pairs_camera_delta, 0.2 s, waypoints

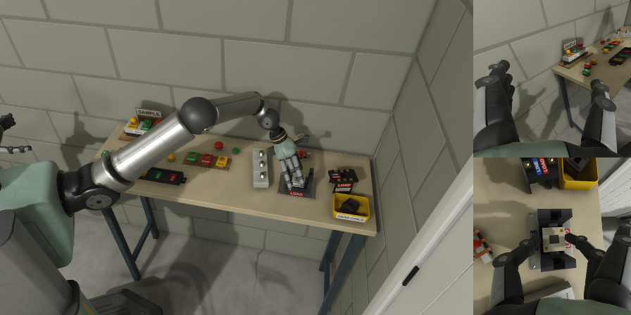R 229 49 1208, 51 77 38, -21 54 -81, 40, tips 0 -29 145, 23 100 132, 0 29 147, -23 99 132. L -802 -86 1209, 74 -42 53, 62 72 -30, 126, tips 0 76 145, 23 -74 147, 0 -74 147, -23 -74 147. Base. Camera 1853, 0 -72 -70

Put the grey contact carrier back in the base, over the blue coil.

R: position x=+6 y=-31 z=+10 rotation rx=+0.7 ry=-0.6 rz=-7.6 grip=-19 thumb thumb_x=+0 thumb_y=+8 thumb_z=+0 index index_x=+0 index_y=+2 index_z=-2 middle middle_x=+0 middle_y=-11 middle_z=-1 ring ring_x=+0 ring_y=+4 ring_z=-3 | L: position x=+0 y=+0 z=+0 rotation rx=+0.0 ry=+0.0 rz=+0.0
